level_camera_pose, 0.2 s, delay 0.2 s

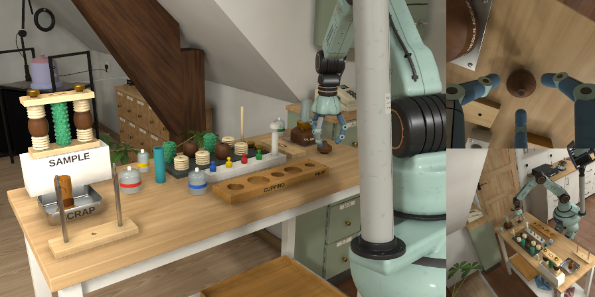R 325 436 1341, 0 100 0, 46 0 -89, 64, tips 0 -40 146, 35 20 147, -34 20 147. Base. Camera 482, 0 33 95, 100 1 0
R581609585500600500546500411064t500500500i500500500m500500500 B500500500

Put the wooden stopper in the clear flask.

R581615585500600500546500411065m500501500
